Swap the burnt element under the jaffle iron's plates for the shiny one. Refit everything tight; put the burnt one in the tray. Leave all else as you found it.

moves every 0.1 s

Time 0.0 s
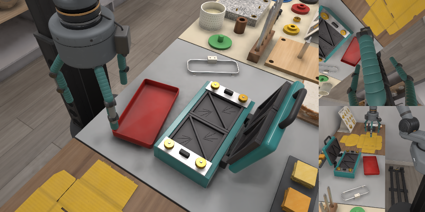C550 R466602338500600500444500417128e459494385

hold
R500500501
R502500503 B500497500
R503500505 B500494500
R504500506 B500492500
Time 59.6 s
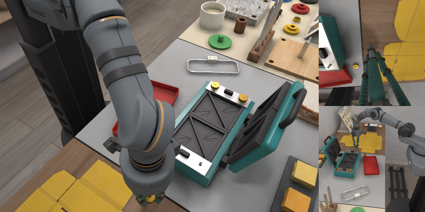C550 R490651304500600500512501401025e467551352

R500530500499522500500
R500521500499512500500
R500513500500504500500
R500506500
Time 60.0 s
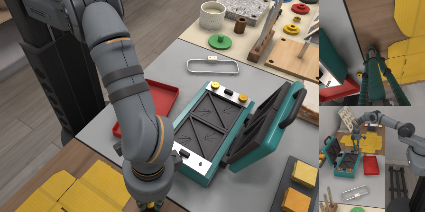C550 R490659304499600500496500400025e468557351

R500502500
hold
hold
R501500500500500500511
hold
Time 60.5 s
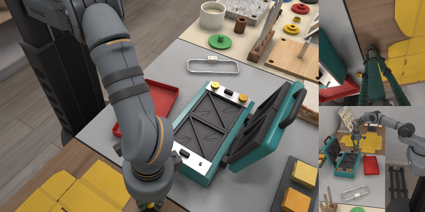C550 R490659304500600500496500400027e468558351

R500500500
hold
R500495500
R500485500
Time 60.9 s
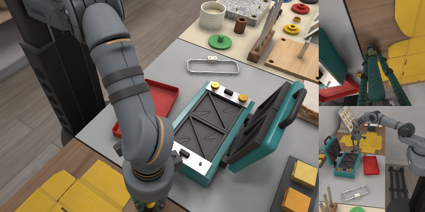C550 R490659304500600500496500400036e468557351

R500472500
R500459500
R503454504
R508455510500501500500
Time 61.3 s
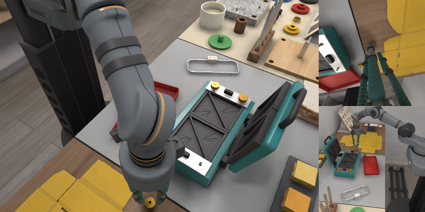C550 R491643304500600500496500400036e467546354

R518466520500502500497
R528484532501502500500
R536497539501502501496
R538501541501503501500
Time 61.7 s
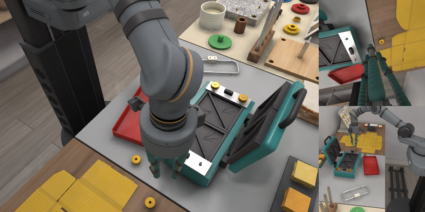C550 R502634316500600500493500400031e474535362

R533502536500503500500
R525504528500502500500
R515505518
R507503507501501500500
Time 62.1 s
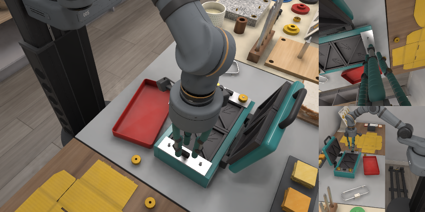C550 R514635329500600499490499400031e482533369

hold
R499500499
hold
R500504500
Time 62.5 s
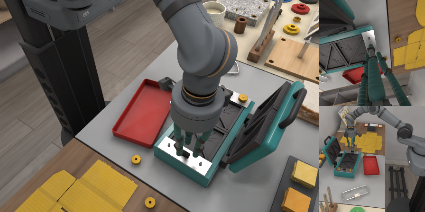C550 R514635329500600500489500401031e482533369

R499511500
R499516500500499500500
R499516500
R500511500
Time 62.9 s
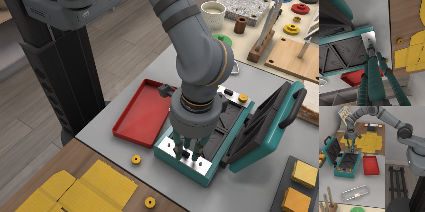C550 R514641329500600500490500400031e483536368

hold
hold
R500500500500500500478
R500500500
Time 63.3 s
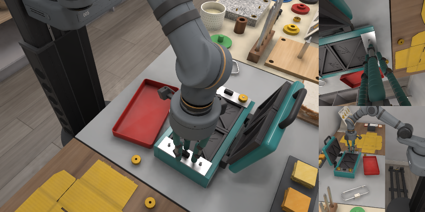C550 R514642329500600500490500400030e483537367

hold
hold
hold
hold
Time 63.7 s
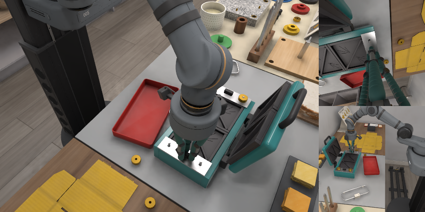C550 R514642329500600500490500400016e483537367

hold
hold
hold
hold
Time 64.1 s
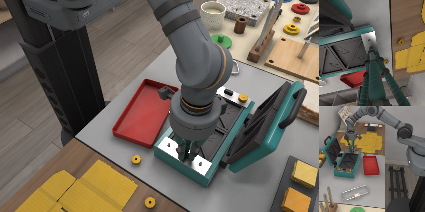C550 R514642329500600500490500400015e483537367

R500491500
R499481499
R496476496500502500500
R491477490500504500500
